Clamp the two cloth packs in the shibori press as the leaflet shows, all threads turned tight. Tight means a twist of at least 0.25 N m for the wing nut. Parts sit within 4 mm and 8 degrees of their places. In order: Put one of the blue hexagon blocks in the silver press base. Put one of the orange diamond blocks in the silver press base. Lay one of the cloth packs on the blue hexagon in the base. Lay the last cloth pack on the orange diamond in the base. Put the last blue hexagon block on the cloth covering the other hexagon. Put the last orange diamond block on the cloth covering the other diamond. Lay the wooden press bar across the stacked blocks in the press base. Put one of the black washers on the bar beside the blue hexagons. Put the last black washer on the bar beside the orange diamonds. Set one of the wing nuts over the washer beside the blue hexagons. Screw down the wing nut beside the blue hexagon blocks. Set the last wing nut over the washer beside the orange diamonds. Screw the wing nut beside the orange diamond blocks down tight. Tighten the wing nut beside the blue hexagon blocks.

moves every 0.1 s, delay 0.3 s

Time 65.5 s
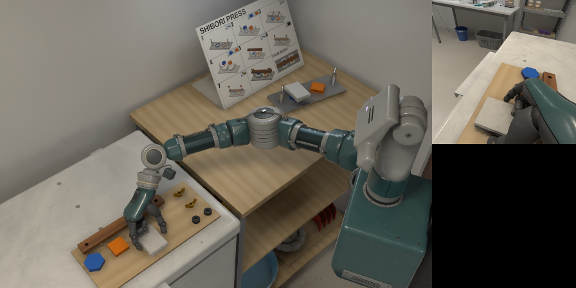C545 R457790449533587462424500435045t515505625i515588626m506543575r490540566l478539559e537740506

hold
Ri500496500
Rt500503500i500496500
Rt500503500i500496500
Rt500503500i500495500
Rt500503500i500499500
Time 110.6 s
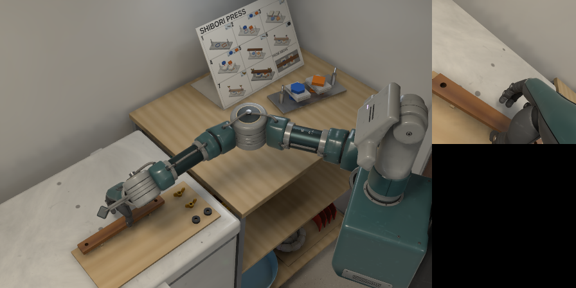C545 R437784462500600500435500576050t515515625i524579626m506579625r490540566l479539560e523723489

R501508499
hold
hold
hold
Rt500504500i500497500m500497500
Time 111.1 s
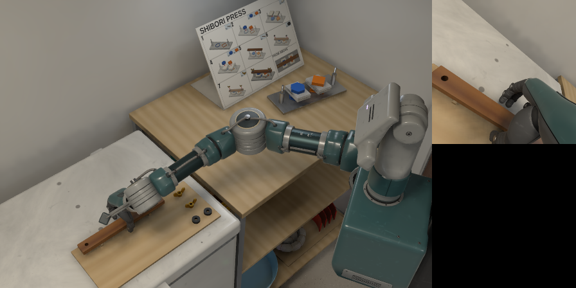C545 R437789462500600500434500576050t515515625i524579626m506579625r490540566l479539560e523726488

Rt500506500i500495500m500495500
Ri500495500m500495500
Rt500505500i500494500m500495500
Rt500505500i500494500m500495500
Rt500505500i500494500m500495500
Rt500505500i500494500m500495500
Rt500505500i500494500m500495500
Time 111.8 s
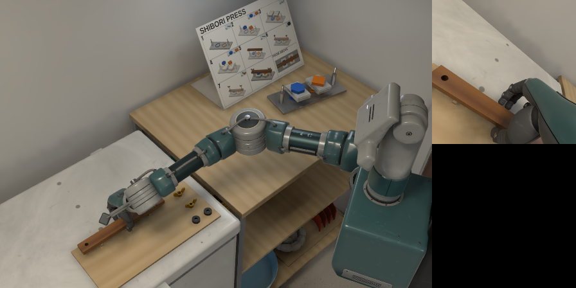C545 R437789462500600500434500576037t515521625i524573626m506573625r490540566l479539560e523726488

Rt500500499i500499500m500495500
Rt500507498i499496499m500498499l500500499
Rt501517496i499493498m500495498r500500497l500500497
Rt502525493i498489497m500492496
Rt502525492i499488496m500490496r500500497
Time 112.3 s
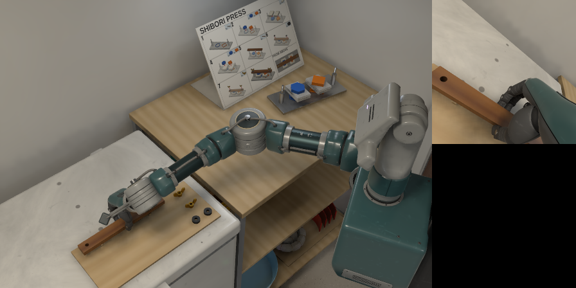C545 R437789462500600500434500576029t515523625i524567626m506567626r490540566l479539560e523726488

Ri498487496m499489496r500500497l501501498
Rt503524493r500500497l501501498
Rr500500497l501501498
Rr500500497l500500498
R501497499
R503487501501501501500r500501497l500500498
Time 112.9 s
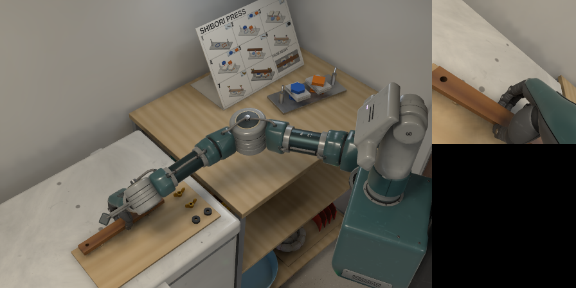C545 R437789462500600500434500576027t515526624i523567626m506568625r490540561l479540556e523726488

R507476504
R520471517503501504500l500501498e511482527
R534473531505502506500e522480544
R544477541506502507500r499501499l500501498
R548481544506502507500
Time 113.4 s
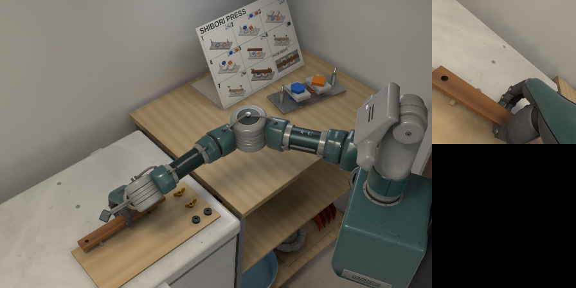C545 R438783463499600501435499576027t515526624i523567626m506568625r491541557l479541553e526722494

R549485545506502508500
R549487545506502508500e546490545
R549488544507502507500
R549487544507502507500
R549488545507502508500e557498534
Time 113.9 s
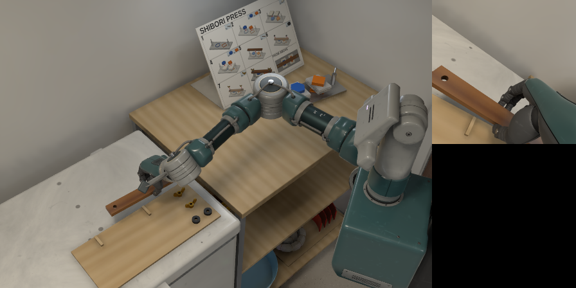C545 R461773486485598512439482577027t515526624i523567626m506567625r490542556l478542551e546715520

R549488546507502508500e561498530
R549488545506503508500e564500525
R549489544506503507500e569502521
R548490544505502505500e573503515
R548491545504502504500
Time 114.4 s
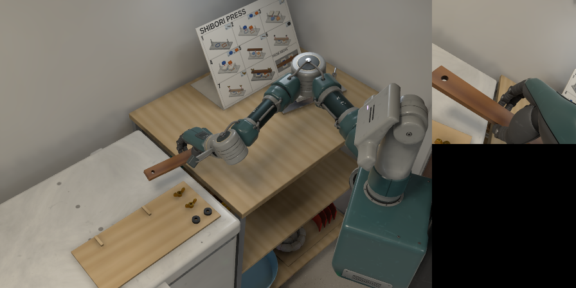C545 R485766510472593524446464576026t515526624i523567626m506567625r490542556l478542551e577714536

R548492546502502503500
R549494546501502501500
R548494547499502499500
R548495547498503498500
R547497547496503497500
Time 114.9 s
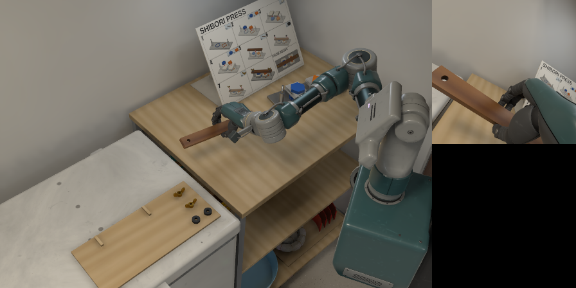C545 R510761534465589531452455575026t515526624i523567626m506567625r490542556l478542551e616717539

R547499547495502495500e554514474
R547499547494502494500
R547499547493502494500t501524493r500501499
R547500547493502493500
R547501548493502492500
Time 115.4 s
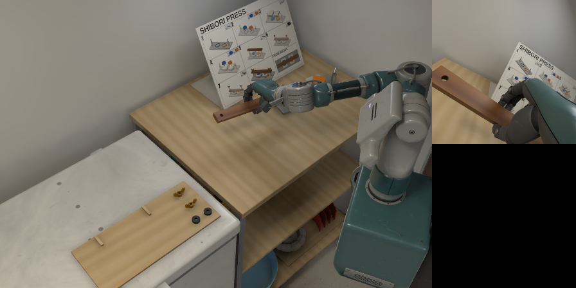C545 R535760559472592526452463580026t515526624i523567626m506567625r490542556l478542551e646723527

R547501548493502492500e512500491
R547501548493502492500e506502495
R546501547493502492500e501502499
R545501547494502493500
R544503545494502493500
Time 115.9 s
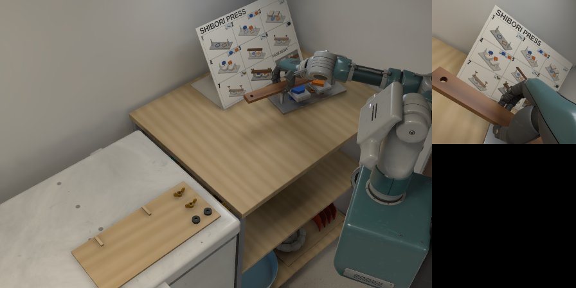C545 R560762584485598514452481586026t514526624i523567625m506568625r490543556l478542551e655724520

R540506540494502493500
R529510529496502495500
R518513517498502497500
R508510507500501498500
hold
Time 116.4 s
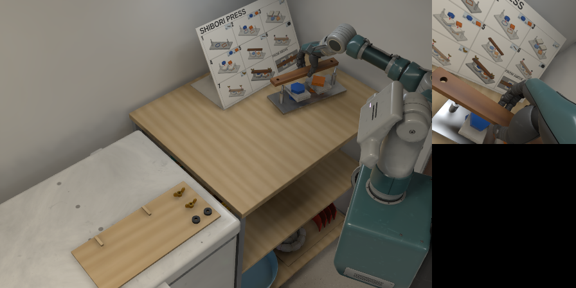C545 R583764606498600501454498589026t514526624i523567625m506568625r490543556l478542551e652722523

Rt503524493
hold
hold
hold
hold
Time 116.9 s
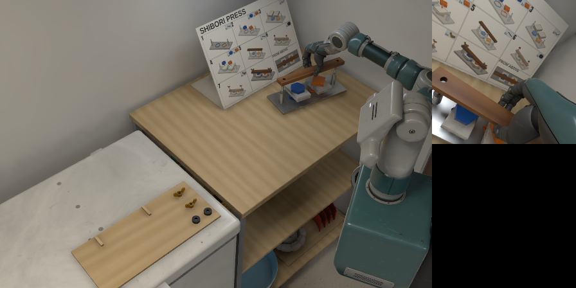C545 R586767610500600501455499589026t514526624i523567625m506568625r490543556l478542551e651722524

R499499498
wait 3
R501502497
R501505496500499500500
R501504496
hold
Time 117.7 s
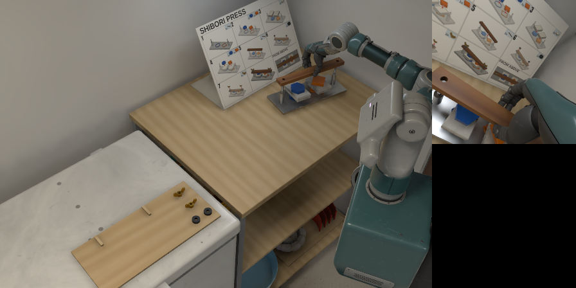C545 R586768609500600501455499589026t514526624i523567625m506568625r490543556l478542551e652722523

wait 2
R501499499
R501501500
R500502500
R499502500
R499501500
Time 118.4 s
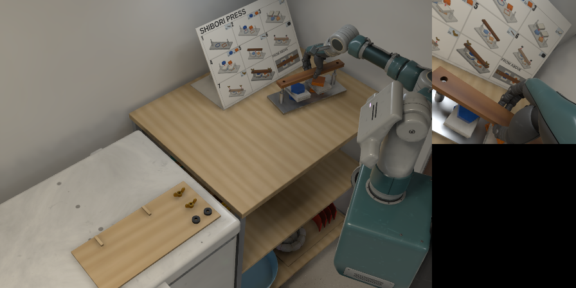C545 R586769609500600501454499589026t514526624i523567625m506568625r490543556l478542551e652722523

R499502500
R499502499
R500503498
R500504497
hold
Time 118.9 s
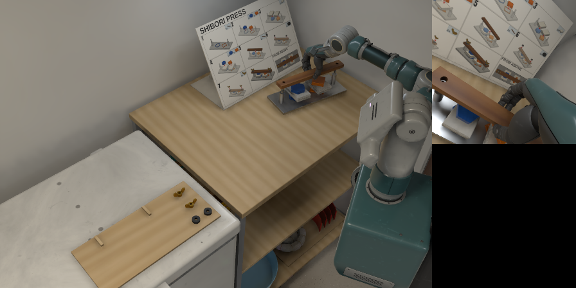C545 R586771610500600501454499589026t514526624i523567625m506568625r490543556l478542551e651721524

hold
hold
R501499499
R501502499
R500504499
R500505498
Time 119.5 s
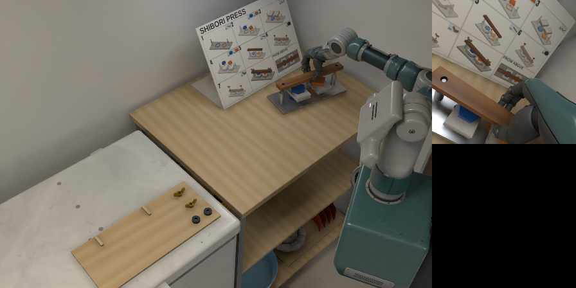C545 R586772609500600501454499589026t514526625i523567625m506568625r490543556l478542551e652721523

R500505498
R500505498
R500505499
R500505499e497504502
R500505498
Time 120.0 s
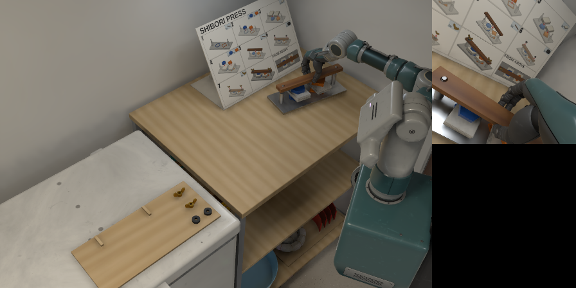C545 R586775609500600501454499589026t514526625i523567626m506568625r490543556l478542551e652721523

R500504498
R500504498t504524493
R500503499
hold
hold
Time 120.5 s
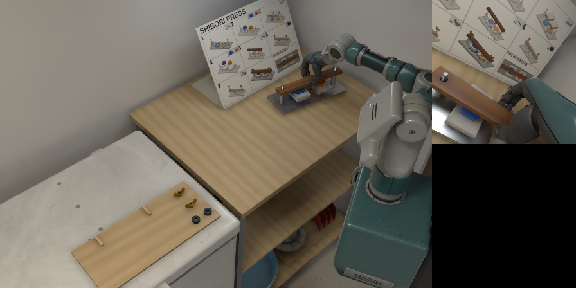C545 R586778609500600501454499589026t514526625i523567626m506568625r490543556l478542551e651722524

Rt503523493i499488497
R500500498t501511497i500494498m500495498
Rt500499500i499500500m500500501
Ri500501500m500501500
Rt500499500i500502500m500502500
Rt500498500i500502500m500502499
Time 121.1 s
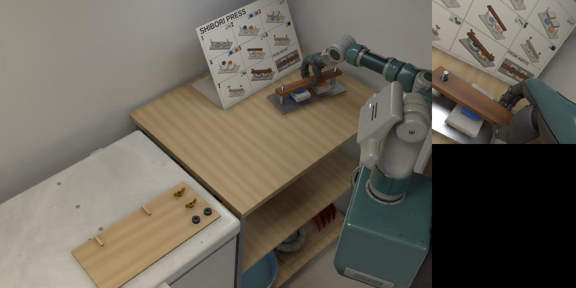C545 R586779609500600501454499589028t515525624i524568625m506568625r490543556l478542551e651722524

Rt500497500i500503500m500503500
Rt500492500i500507500m500508500r500499502l500499501
Rt500494500m500506500r500498506l500498505
Rr500499504l500498504
Rr500499507l501499506
hold
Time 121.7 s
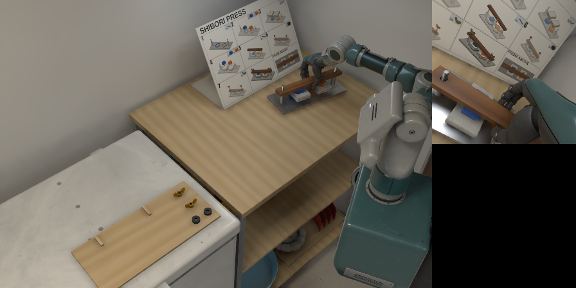C545 R586779609500600501454499589043t514518625i524575626m506576625r490541558l478541552e651722524

Rr500499505l501500504
R500491499r500500502
R500480499r500500501
R500479498
R501488498
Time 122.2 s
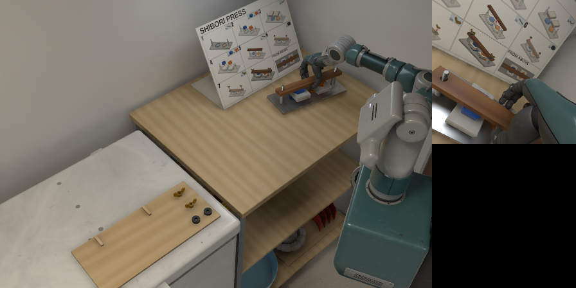C545 R586778610500600501454499589045t514517625i524577626m506577625r490540565l479539559e651722524

hold
R500499499
hold
Rt501499500i500502500m500499500
Rt500492501i498510501m500489495
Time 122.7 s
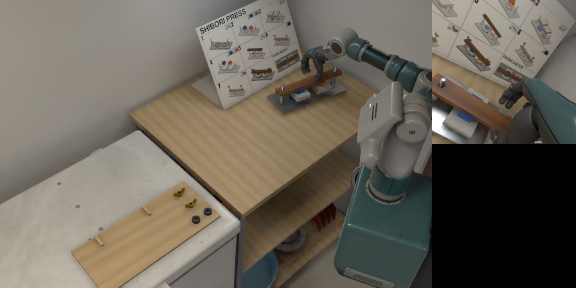C545 R586773610500600501454499589045t514517625i524577626m506577625r490540566l479539559e652722523

Rt500482501i495520501m499472476
Rt500475499i493522499m500471461
Rt501479498i494518497m502480459
Ri496510497m501493476
Rm500497491
Rt500499500m500500494
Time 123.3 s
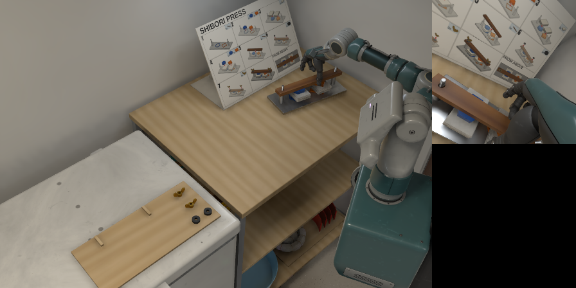C545 R586773609500600501454499589066t515492624i517601625m506545588r490540566l479539559e652722523

Rt500503501i500499500
R494499493501498500500t500509501i500494502
R485497485503495501500t500514501i500489501
R472495474507492503500t500513498i500485499
R461493464510491504500t500510494i500488496e507505494
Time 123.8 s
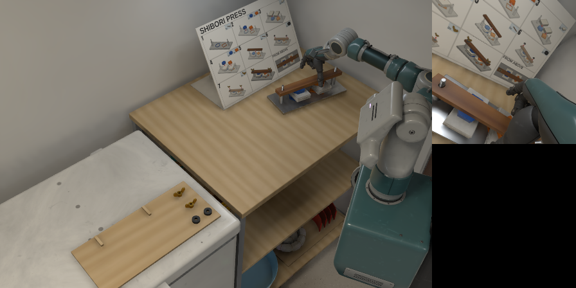C545 R586773609500600501453499588067t515492624i515604624m506544574r490540566l479539559e652722523

R452492457511490505500t500511487i500490489
R448491454512489505500t500511485i500489484
R448493453512489505500t500510488i501489487
R447493453513489505500t500507494i501490493e494502505
R448494452512489505500t500503497i500497498e487504509
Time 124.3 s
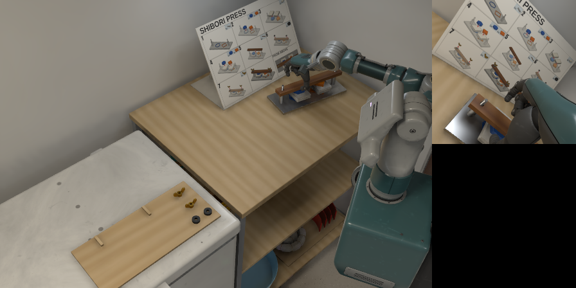C545 R565769592492598517440481578035t516513613i515582615m506544574r490540566l479540559e655723521

R449494452511489504500t501505499i501496500
R450495450510488504500t500503499i500498499
R453498447508488502500t501506499i501494498m500500498r500500498l500500498
R457502445505488501500t500502500i500499500m500499500r500500501l500500501
R460504443503488499500t500501499i500496499m500499499r500500499l500499500
